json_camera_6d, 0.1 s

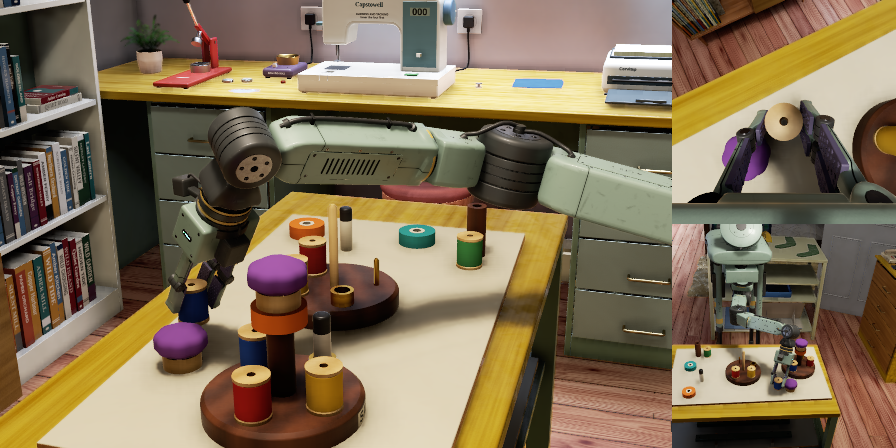R -184 89 1147, -33 71 62, 72 -23 65, 40. Base. Camera 537, -2 -94 -33
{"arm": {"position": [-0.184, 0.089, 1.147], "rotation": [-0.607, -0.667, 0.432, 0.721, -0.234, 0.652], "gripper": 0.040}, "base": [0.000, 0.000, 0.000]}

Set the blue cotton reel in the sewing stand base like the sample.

{"arm": {"position": [-0.151, 0.073, 1.122], "rotation": [-0.640, -0.654, 0.403, 0.686, -0.250, 0.684], "gripper": 0.035}, "base": [0.000, 0.000, 0.000]}
